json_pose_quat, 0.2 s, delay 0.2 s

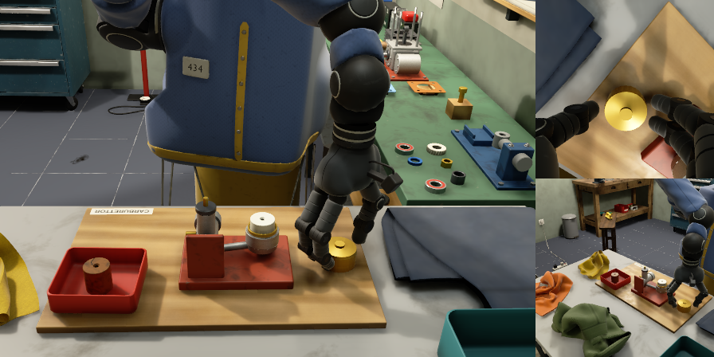R 560 324 49, 0 0 -100, 79 -61 0, 65, tips 0 -44 177, 15 43 178, -15 43 178. Camera 1281 349 563, -85 -17 -49, -22 98 3
{"arm": {"position": [0.560, 0.324, 0.049], "rotation": [0.001, 0.897, 0.441, -0.001], "gripper": 0.065, "thumb": [0.000, -0.044, 0.177], "index": [0.015, 0.043, 0.178], "middle": [-0.015, 0.043, 0.178]}}

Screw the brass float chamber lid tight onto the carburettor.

{"arm": {"position": [0.560, 0.323, 0.041], "rotation": [0.000, 0.897, 0.441, 0.000], "gripper": 0.035, "thumb": [0.000, -0.029, 0.175], "index": [0.015, 0.029, 0.176], "middle": [-0.015, 0.031, 0.177]}}
